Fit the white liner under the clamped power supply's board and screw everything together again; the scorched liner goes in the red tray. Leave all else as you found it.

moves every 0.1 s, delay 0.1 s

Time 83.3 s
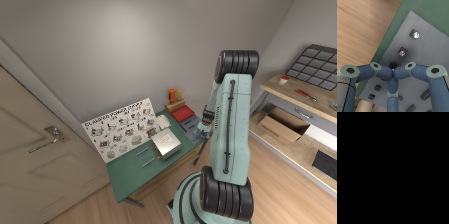C547 R561685363500600500444500583003t500490632i508505632m492504632e549542334

R500501500i499498499
R499504499i498498498
R499507499t500503498m502498498
R500506500i497498498m503498498
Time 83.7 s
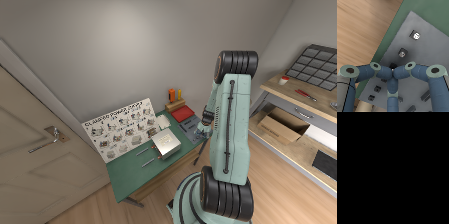C547 R560686363500600500444500583003t500490632i509505632m492504632e549542335

R501504501
R501502501
R500502501
R500502500
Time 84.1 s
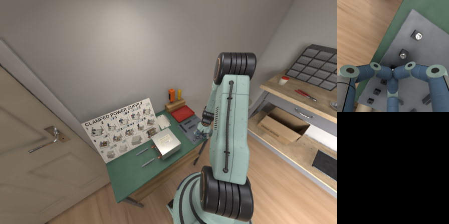C547 R561688364500600500444500583003t500490632i509505632m492504632e550544336

R500502500
R500502500
R500502500
hold
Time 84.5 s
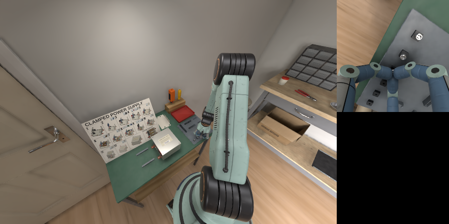C547 R561689364500600500444500583003t500490632i509505632m492504632e550544337

hold
Rt500502498i498499498m502498498
Rt500501499i499500499m501499499
Rt500499500i501501500m499501500
Rt500497500i503502500m497502500
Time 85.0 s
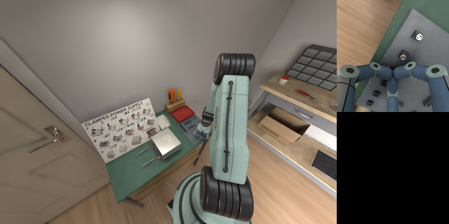C547 R561689364500600500444500583003t500490632i509505632m492504632e550545337

Rt500495500i504502500m496503500
Rm496502500
Ri502501501
Rt500499501
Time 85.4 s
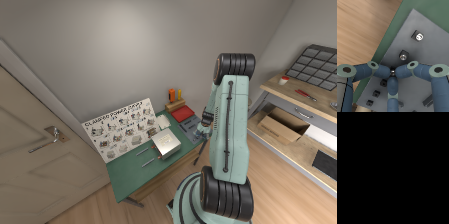C547 R561689364500600500444500583011t500486632i512507632m488507632e550545337

Rt500499501i501501501m499501501
hold
hold
R491489500
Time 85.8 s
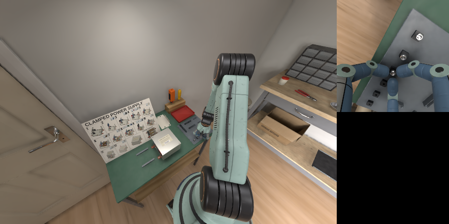C547 R561689364500600500444500583014t500485633i513507633m487508633e550545337

R479478499
R464472497
R453470496
R447470496
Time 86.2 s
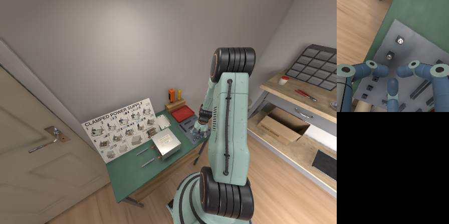C547 R552681363501600500444500583015t500485633i513508633m487508633e543538332

R444471495
R443475494
R440479492
R438486490
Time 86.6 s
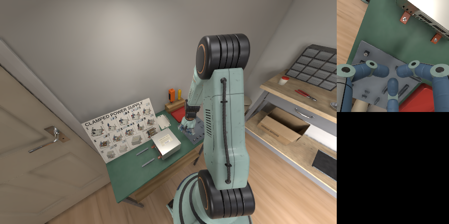C547 R528669361501600501444500583015t500485633i513508633m487508633e528529322

R438493489
R438498488
R438500487
R439502487
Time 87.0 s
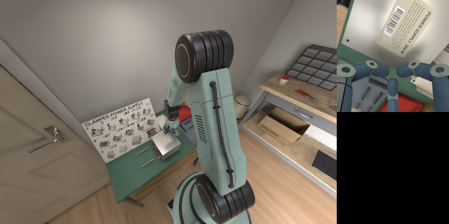C547 R501665356501600500444500583015t500485633i513508633m487508633e515527315

R442502487
R452502489
R463502492
R479501496
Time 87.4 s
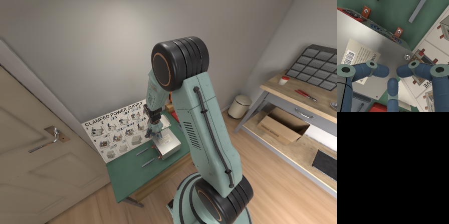C547 R476665351501600500444500583015t500485633i513508633m487508633e503529312

R493500499
hold
hold
R500506500
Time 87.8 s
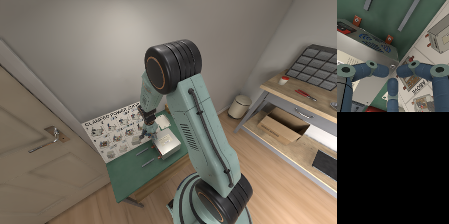C547 R471665350500600500444500583015t500485633i513508633m487508633e500530312

R500512499
R500512499
R500509500
hold
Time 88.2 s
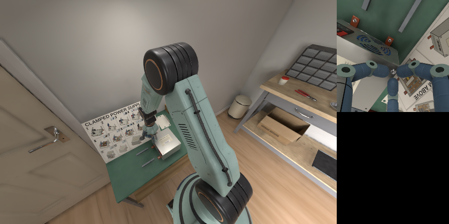C547 R471669350500600500444500583015t500485633i513508633m487508633e499532314

hold
hold
Rt500505500i496498500m505497500
hold
Rt500505500i496497500
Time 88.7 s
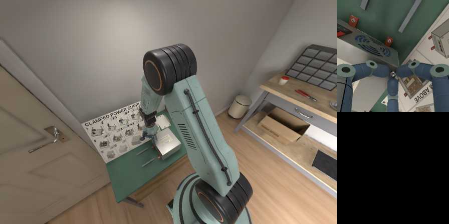C547 R471670350500600500444500583013t500486633i513507633m487507633e498533314

Rt500502499i497498498m503498498
Rt500504497i494497496m505497496
Rt500506495i491495493m508495493
hold
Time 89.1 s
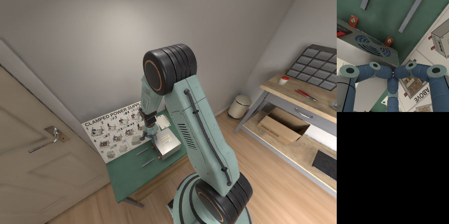C547 R471670350500600500444500583005t500490632i509505632m491505632e498533314

hold
hold
R500499500
hold
R500499500
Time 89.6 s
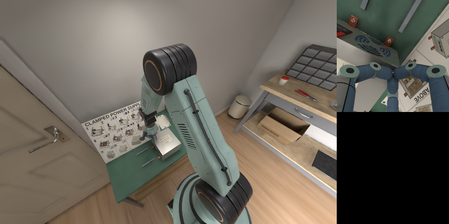C547 R471670350500600500444500583004t500490632i509505632m492505632e498533314

hold
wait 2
R500499500500492500500
R500499500500484500500
R500499500500482500500
